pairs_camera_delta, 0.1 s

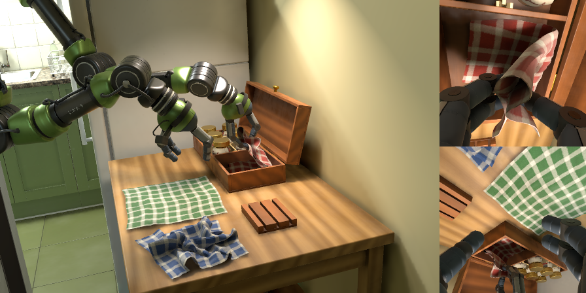R -70 18 1032, 21 72 67, -93 -6 36, 62, tips 0 -40 146, 12 39 147, -12 39 147. L 81 -9 1292, 29 90 32, 92 -36 19, 0, tips 0 6 142, 12 -6 144, -12 -6 144. Base. Camera 522, -7 -94 -33

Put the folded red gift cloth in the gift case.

R: position x=+0 y=+0 z=+0 grip=+1 thumb thumb_x=+0 thumb_y=+1 thumb_z=+0 index index_x=+0 index_y=+0 index_z=+0 middle middle_x=+0 middle_y=+0 middle_z=+0 | L: position x=-13 y=+14 z=+3 rotation rx=+0.0 ry=-0.7 rz=+2.1 thumb thumb_x=+0 thumb_y=-20 thumb_z=-13 index index_x=+0 index_y=+17 index_z=-9 middle middle_x=+0 middle_y=+17 middle_z=-9
